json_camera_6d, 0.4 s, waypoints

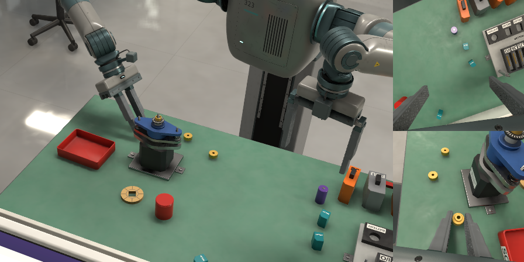R -161 -13 1642, 40 88 24, -60 45 -66, 25. L 257 49 1243, -8 78 61, 83 40 -40, 128. Camera 1051, 8 -78 -62
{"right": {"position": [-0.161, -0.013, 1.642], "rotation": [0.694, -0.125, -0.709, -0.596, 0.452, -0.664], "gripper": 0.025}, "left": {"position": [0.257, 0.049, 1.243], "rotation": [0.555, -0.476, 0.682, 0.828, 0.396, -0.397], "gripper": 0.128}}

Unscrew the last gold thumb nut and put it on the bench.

{"right": {"position": [-0.223, -0.037, 1.647], "rotation": [0.943, 0.255, -0.215, -0.325, 0.559, -0.763], "gripper": 0.017}, "left": {"position": [0.257, 0.050, 1.243], "rotation": [0.555, -0.477, 0.682, 0.828, 0.396, -0.397], "gripper": 0.128}}
